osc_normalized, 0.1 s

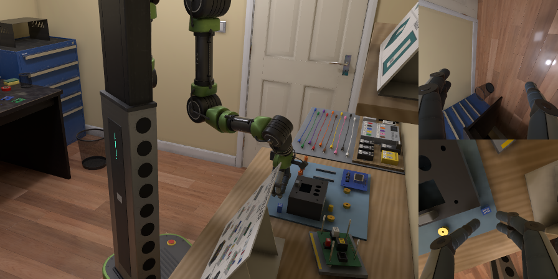R 153 -562 940, -9 -9 -99, -95 -30 11, 27, tips 0 -23 146, 12 22 146, -12 21 147. L 217 648 876, 54 41 -74, -62 -40 -67, 126, tips 0 75 145, 12 -74 147, -12 -74 147. Base. Camera -723 -1295 1620, 56 72 -41, 80 -60 3

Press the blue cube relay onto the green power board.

[0.001, 0.003, -0.027, 0.004, 0.003, -0.002, 0.57, 0.000, 0.000, 0.000, 0.000, 0.000, 0.000, 0.000, 0.000, 0.000, 0.000, 0.000, 0.000, 0.000, 0.000, 0.000, -1.00, 0.000, 0.000, 0.000, 0.000, 0.000, 0.000, 0.000, 0.000, 0.000, 0.000, 0.000, 0.000]
